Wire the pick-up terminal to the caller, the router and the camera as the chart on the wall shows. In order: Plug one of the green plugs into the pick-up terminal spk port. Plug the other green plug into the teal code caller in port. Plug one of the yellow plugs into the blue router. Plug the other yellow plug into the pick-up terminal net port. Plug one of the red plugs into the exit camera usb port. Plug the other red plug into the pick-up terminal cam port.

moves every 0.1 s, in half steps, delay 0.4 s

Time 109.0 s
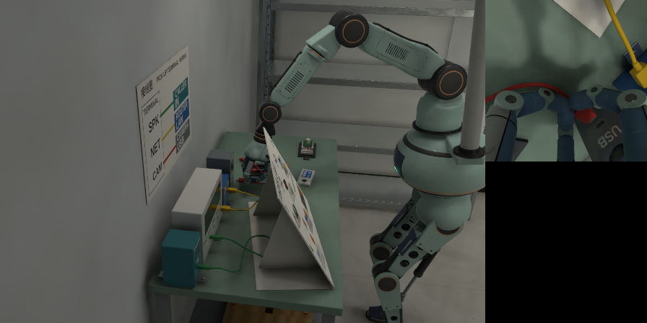C526 R513692600477596485403475493000t500497632i509507632m492504631e584568620

R493498503502502500500
R485498503
R485500503502502502500i487491490
R489500502
R494500501
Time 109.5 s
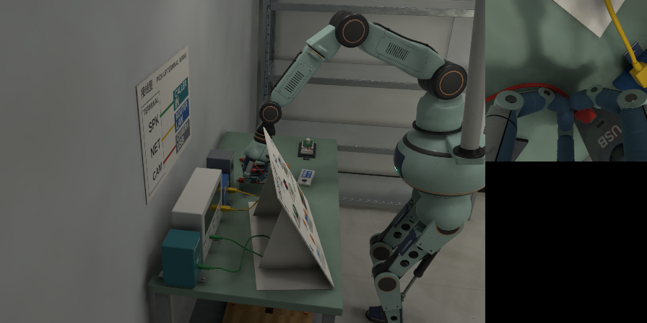C526 R512692600476596486403475493000t500497632i509507632m492504631e584568620

R494500501
R493502503
R493500503
R490500500t500510493i486490489m511494491
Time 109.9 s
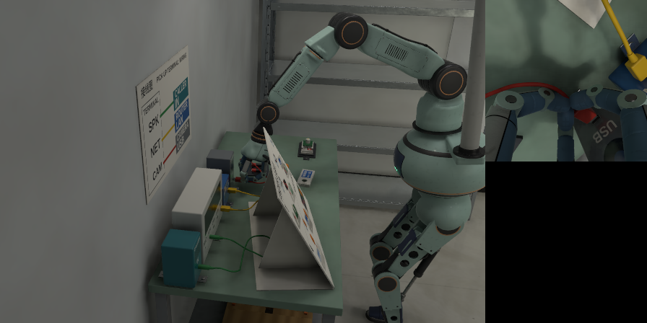C526 R509692600475596487404474494000t500497632i509507633m492504631e584569620

R487500502t500511491i485490487m513493489
R485498501t500512491i483489486m514493488
R483498503t500513490i483489485m515492487
R481498502
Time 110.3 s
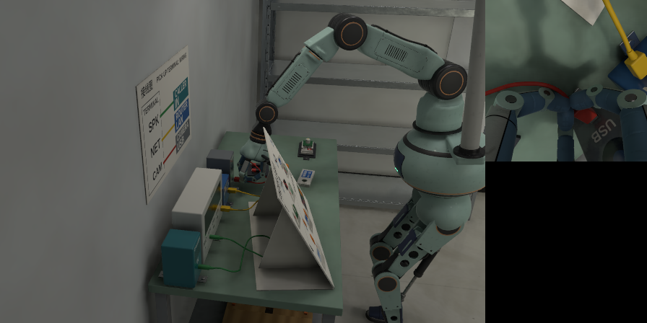C526 R508692600476596487403475494000t500496632i509507633m492504631e583570620

R479498502
R481500504
R481500504
R477500504
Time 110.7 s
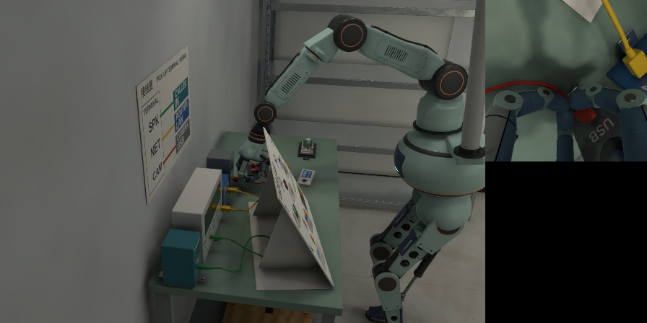C526 R507692601476596487404475494000t500496632i509506632m493502631e583571620

R475500503
R475500503
hold
hold
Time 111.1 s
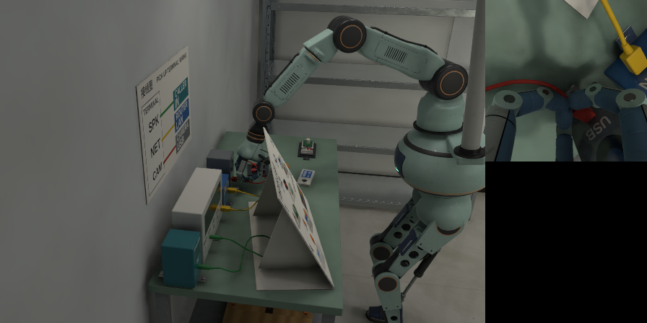C526 R506692601476596487403475493000t500495632i509505632m493501631e582572620

hold
R485500503
R494500501
R504502501
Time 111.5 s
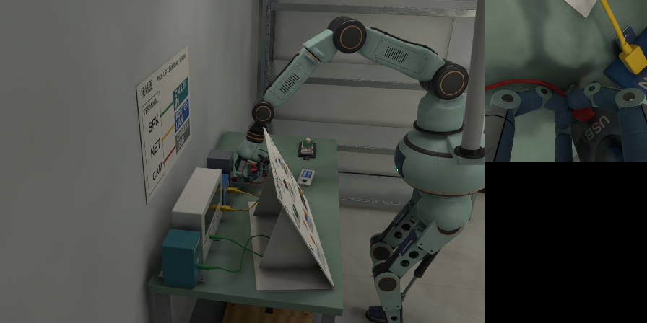C526 R506692601476596487403475493000t500494632i509504632m493500631e582572620

R513502498
Rt500507494i488493490m509497491
R506500499t500493499i499498497m499502498
Rt500484502i507502500m491506501
